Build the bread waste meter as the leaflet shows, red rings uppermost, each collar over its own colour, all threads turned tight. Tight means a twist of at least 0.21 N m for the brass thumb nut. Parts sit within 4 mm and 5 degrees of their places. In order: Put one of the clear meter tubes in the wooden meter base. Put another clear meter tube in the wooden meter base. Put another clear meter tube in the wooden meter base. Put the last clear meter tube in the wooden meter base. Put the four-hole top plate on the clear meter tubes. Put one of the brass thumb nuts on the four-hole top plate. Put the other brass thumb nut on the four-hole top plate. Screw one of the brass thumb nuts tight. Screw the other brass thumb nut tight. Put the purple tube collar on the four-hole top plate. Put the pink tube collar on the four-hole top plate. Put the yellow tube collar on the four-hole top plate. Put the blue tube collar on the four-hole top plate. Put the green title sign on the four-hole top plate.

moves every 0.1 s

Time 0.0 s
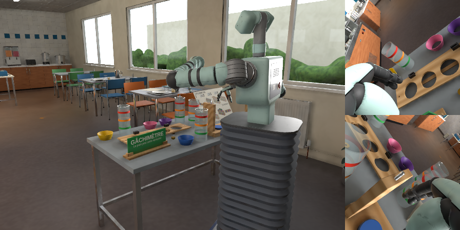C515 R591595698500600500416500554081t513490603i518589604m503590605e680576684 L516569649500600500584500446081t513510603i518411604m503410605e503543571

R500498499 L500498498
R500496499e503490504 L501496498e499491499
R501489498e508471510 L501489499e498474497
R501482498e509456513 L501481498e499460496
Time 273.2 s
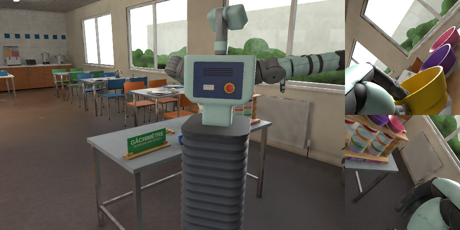C515 R668569641500600500528500596026t513521604i518559605m503559605e692519550 L606585724508585551482552416000t506465603i518458605m507452606e526558658

L497504498502500484500
L498505498502500487500t513469482m497515492
L499505499501500493500e497504499
L500505500
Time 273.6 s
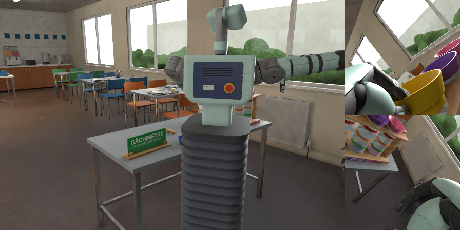C515 R668569641500600500528500596026t513521604i518559605m503559605e692519550 L605587724524581554493557418000t505465603i518458605m503451606e522562657

L500505500t515468482m503512494
L499504500
L498503501502500499500
L498503500503500499500
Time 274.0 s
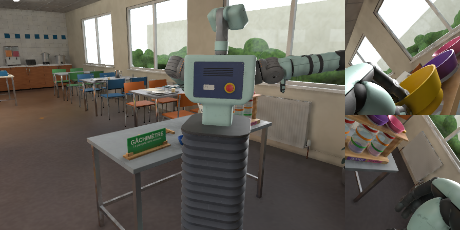C515 R669569641500600500528500596026t513521604i518559605m503559605e692519550 L606590725525580554494557418000t507466604i518458605m502452606e523563656

L498504499503500499500
L498506499503500499500
L499507498504500499500
L499507498504500500500
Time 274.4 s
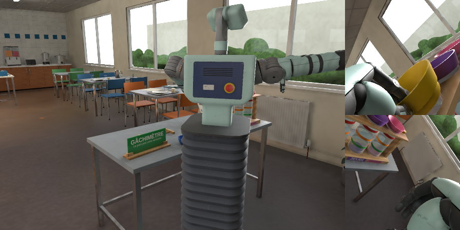C515 R668569641500600500528500596026t513521604i518559605m503559605e692519550 L606591724526577558495562421000t508467604i518457606m503452606e523565655

L499506498504500500500
L499505498504500499500
L499504497503500499500
L499502498
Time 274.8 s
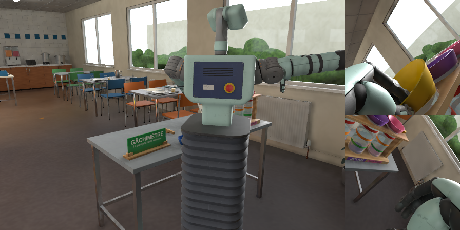C515 R668569641500600500528500596026t513521604i518559605m503559605e692519550 L606594724527572563496567426000t509467604i518457606m503454605e523567654

hold
L499501500500500500500
hold
hold
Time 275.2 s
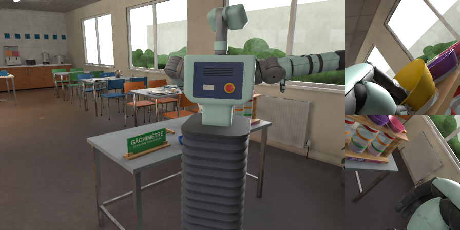C515 R668569641500600500528500596026t513521604i518559605m503559605e692519550 L606594724527572564496567426000t509467604i518457606m503454605e523567654

L499492499
L499484499
L499487500
hold
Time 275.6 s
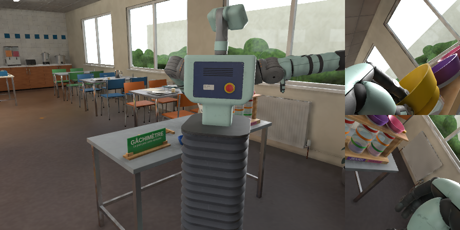C515 R668569641500600500528500596026t513521604i518559605m503559605e692519550 L606591724527572564496567426000t509467604i518457606m503453605e522566655

hold
hold
L498498499e501496502
L498496500496500502500
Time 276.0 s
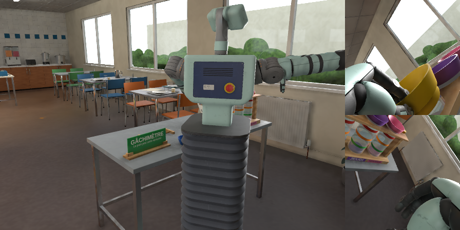C515 R668569641500600500528500596026t513521604i518559605m503559605e692519550 L606590724527572564496567426000t509467604i518457606m503453605e522565655

L497493500492500504500
L496492500491500505500
L496492501491501505500
L497492501491501505500
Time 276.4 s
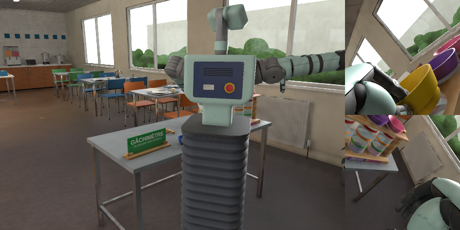C515 R668569641500600500528500596026t513521604i518559605m503559605e692519550 L605588724522582553491556418000t509467604i518457606m503453605e522562657

L497491501491500505500
L497493500492500505500
L498498499495500503500
L498502499
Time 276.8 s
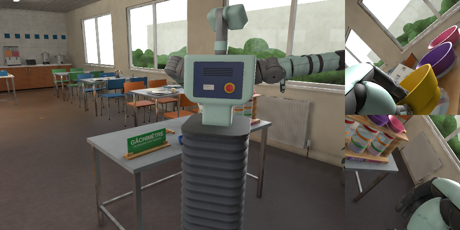C515 R668569641500600500528500596026t513521604i518559605m503559605e692519550 L604587724516589543488545412000t509467604i518457606m502453605e523559658

L498504500
L498504500
L499503500501500499500
L499503501503500499500
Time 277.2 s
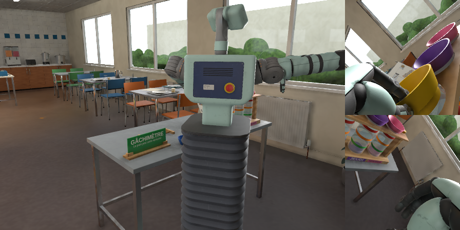C515 R668569641500600500528500596026t513521604i518559605m503559605e692519550 L604589725517588544488546412000t509467604i518457606m502453605e523560658

L499504500503500499500i497523487
L498504498504500499500
L498504497504500499500
L498504497504500499500
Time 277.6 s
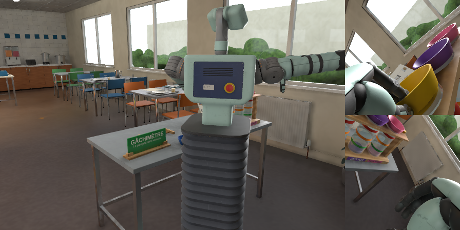C515 R668569641500600500528500596026t513521604i518559605m503559605e692519550 L604592725518586548488550414000t509467604i518457606m502453605e523562657

L498504497504500499500
L498504498504500499500e500502500
L499503498504500499500e500501500
L499501498
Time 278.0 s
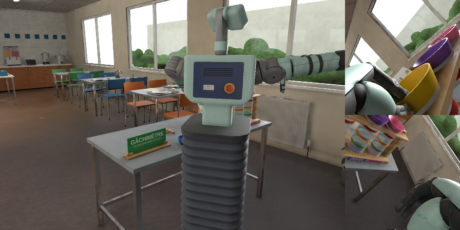C515 R668569641500600500528500596026t513521604i518559605m503559605e692519550 L604594724518583553489555417000t509467604i518457606m502453605e522563656

hold
hold
L499498500500500500500
hold
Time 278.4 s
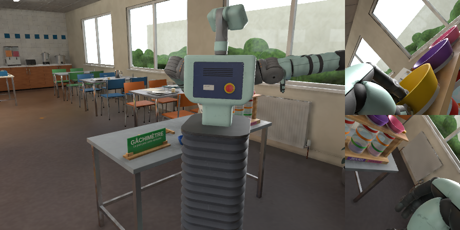C515 R668569641500600500528500596026t513521604i518559605m503559605e692519550 L604594724519582554489556418000t509467604i518457606m502453605e522563656

hold
hold
L498499499t509471485i497520489m501509495
L498500498t504487495i499509496m501504498
Lt500501500i500499500m500499500
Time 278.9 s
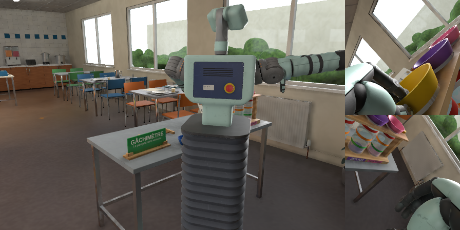C515 R668569641500600500528500596026t513521604i518559605m503559605e692519550 L604594724519582554489556418000t509467604i518457606m502453606e522563656

L498500499
Lt500502500i499499500m500499500
Lt501502500i500499500m500498500
Lt501505500i500496499m500496499
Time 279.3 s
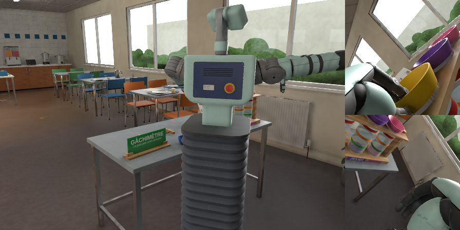C515 R668569641500600500528500596026t513521604i518559605m503559605e692519550 L604594724519582554489556418005t508469604i518454606m503450606e522564656

Lt503510500i500487499m500490499
Lt503512500i500482498m500488499
Li499488499m501492500
Li499496500m501498500
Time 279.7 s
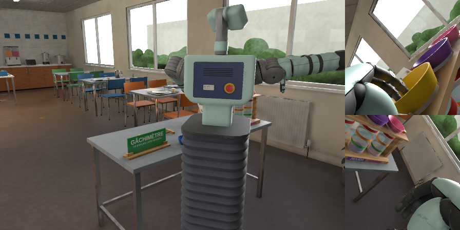C515 R668569641500600500528500596026t513521604i518559605m503559605e692519550 L604594724519582554489556418029t511479604i518439605m503439605e522564656

Lt501503501
Lt501503501
L499499499
L499499498t502503500
L499499497t502504500
L498497496
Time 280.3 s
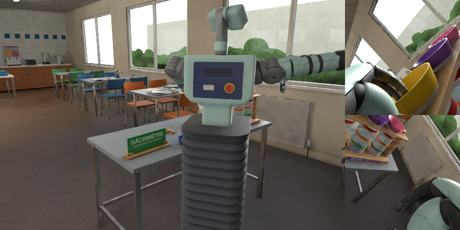C515 R668569641500600500528500596026t513521604i518559605m503559605e692519550 L604594723519582554489556418029t513481604i517439605m504439605e522564656

L492486495499500500500
L485472495498501501500
L471473491496501502500t499499500e470495509
L457482486494501503500e457499507
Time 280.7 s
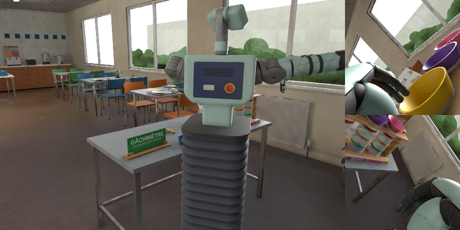C515 R668569641500600500528500596026t513521604i518559605m503559605e692519550 L597586720518584551487553416032t514484604i517439605m504439605e513563658

L450488484492502503500e453501503
L449489484491502503500e453499500
L449489484492501504500e455496498
L449490484492501504500e455493496
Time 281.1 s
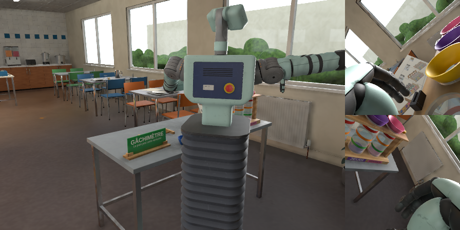C515 R668569641500600500528500596026t513521604i518559605m503559605e692519550 L575581712515590540483542411031t513483604i517439605m504440605e492563658

L450490484491501504500e455489494
L450490483491501504500e456486492
L449490483491501504500
L449490484491502504500
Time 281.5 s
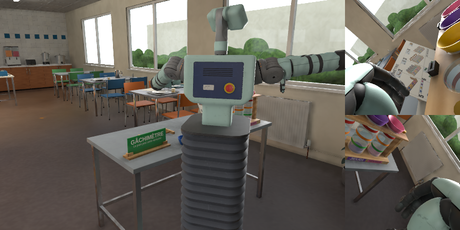C515 R668569641500600500528500596026t513521604i518559605m503559605e692519550 L556578705512595530480532407031t513483604i517439605m504440605e471557654

L449489484491502504500
L449489484491501504500
L449490484491501504500
L449490483491501504500
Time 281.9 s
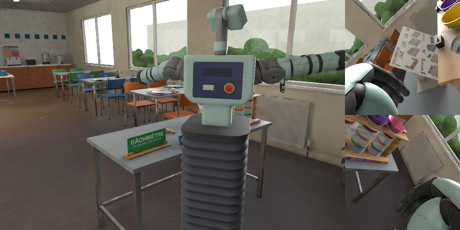C515 R668569641500600500528500596026t513521604i518559605m503559605e692519550 L531574697507599516475517405031t513483604i517439605m504440605e452545644

L450489483491501504500
L450490484491502504500
L457491486492501503500
L465492489494501503500
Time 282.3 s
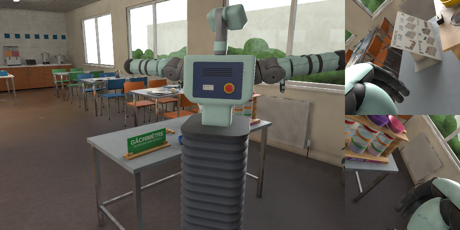C515 R668569641500600500528500596026t513521604i518559605m503559605e692519550 L510570689502600504472504404031t513483604i517439605m504440605e438528628

L479494493496501502500
L492497497
hold
hold
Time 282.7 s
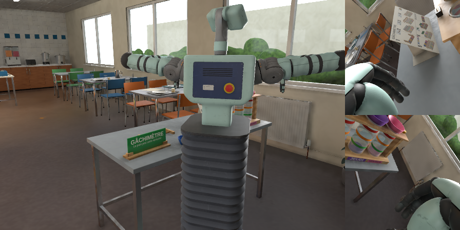C515 R668569641500600500528500596026t513521604i518559605m503559605e692519551 L505569687500600500471500404031t513483604i517439605m504440605e436521623

hold
hold
L500498498
hold
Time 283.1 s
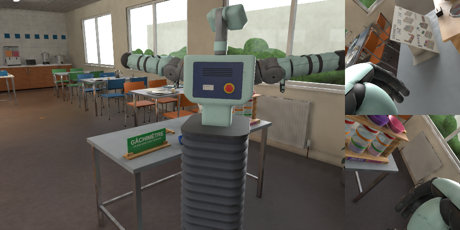C515 R668569641500600500528500596026t513521604i518559605m503559605e692519551 L505569687500600500472500404031t513483604i517439605m504440605e436521624

hold
hold
B499500502
B497502509
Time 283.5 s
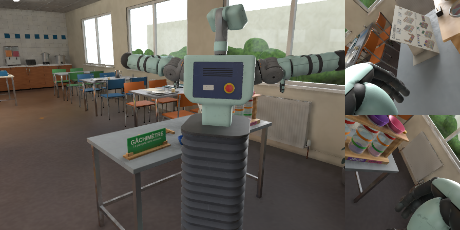C515 R668569642500600500527500596026t513521604i518559605m503559605e692519551 L504569687500600500472500404031t513482604i517439605m504440605e436521623

L500498498 B493504521
B488505533
B483507544
B480509554
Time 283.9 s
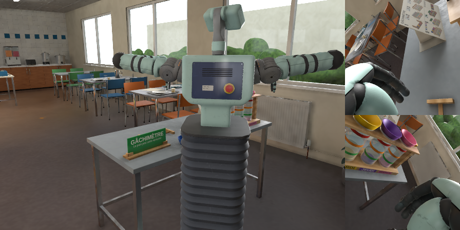C515 R657569648500600500518500598026t513521604i518559605m503559605e689519559 L490569677500600500481500402031t513482604i517439605m504440605e427521607

B477510562
B474510568
B473511572
B473512574
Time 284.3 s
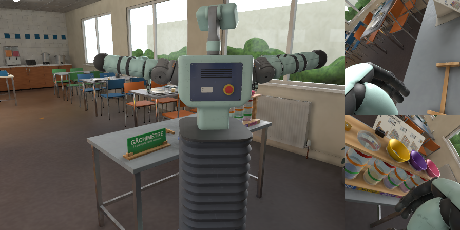C515 R630569656500600500498500600026t513521604i518559605m503559605e681519577 L461569651500600500502500400031t513483604i517439605m504440605e414521569

B472511574
B473511572
B475510568
B477509562
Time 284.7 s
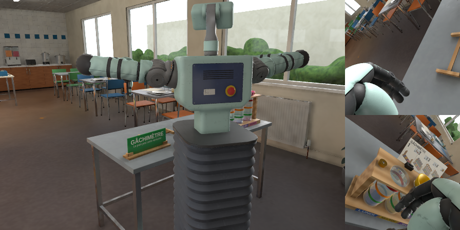C515 R600569659500600500476500597026t513521604i518559605m503559605e667519594 L437569616500600500524500403031t513483604i517439605m504440605e409521527

B480509553
B484507543
B488505532
B493504520
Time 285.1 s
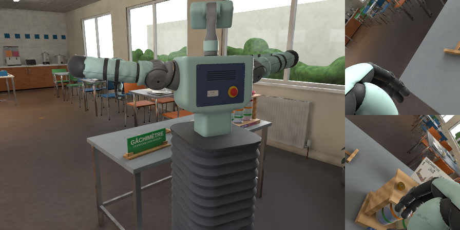C515 R582569658500600500462500593026t513521604i518559605m503559605e658519602 L426569593500600500537500407031t513483604i517439605m504440605e411521501

B497502508
hold
hold
hold
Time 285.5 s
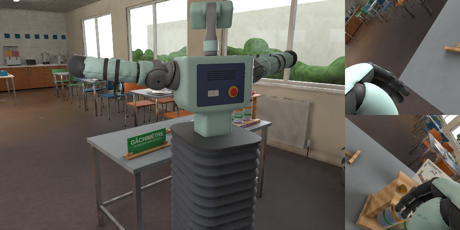C515 R580569658500600500461500592026t513521604i518559605m503559605e656519603 L425569591500600500539500408031t513483604i517439605m504440605e411521498

hold
hold
hold
hold
